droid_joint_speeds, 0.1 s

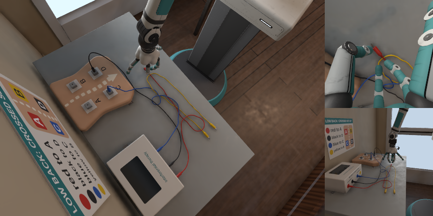R joints 21 49 112 2 19 -103, 491 -166 50, 0 1 -100, 18 98 1, 34, tips 0 -34 146, 113 -37 129, 12 16 147, -12 17 147, -91 -30 143. Torso joints 760. Base. Camera 828 104 804, -29 -10 -95, -64 76 11

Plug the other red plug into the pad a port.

[0.01, 0.21, -0.09, 0.01, -0.12, -0.02, 0.79, 0.000, 0.000, 0.000, 0.000, 0.000, 0.000, 0.000, 0.000, 0.000, 0.000, 0.000, 0.000, 0.000, 0.000, 0.000, 0.000, 0.000, 0.000, 0.00]
